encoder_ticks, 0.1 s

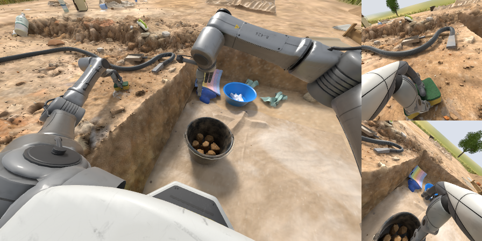R joints 93 24 -65 86 -123 91 -103, 622 107 605, 0 0 -100, 100 0 0, 104, tips 9 -10 133, 25 112 135, 7 113 135, -11 113 131. L joints 32 60 -7 59 65 -62 23, 687 687 440, 12 -36 -93, -86 -50 8, 25, tips 13 -18 135, 21 -38 116, 6 -80 136, -11 -80 132. Torso joints 257. Camera 126 29 950, 59 22 -77, 35 -94 0
3102,2324,1304,3021,654,3079,880,104,9,-10,133,25,112,135,7,113,135,-11,113,131,2415,2731,1970,2722,2788,1345,2306,25,13,-18,135,21,-38,116,6,-80,136,-11,-80,132,257

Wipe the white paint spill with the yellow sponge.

3102,2324,1304,3022,654,3079,880,104,9,-10,133,25,112,135,7,113,135,-11,113,131,2370,2744,1982,2791,2789,1313,2352,10,15,-23,134,21,-38,117,6,-77,136,-11,-78,131,257
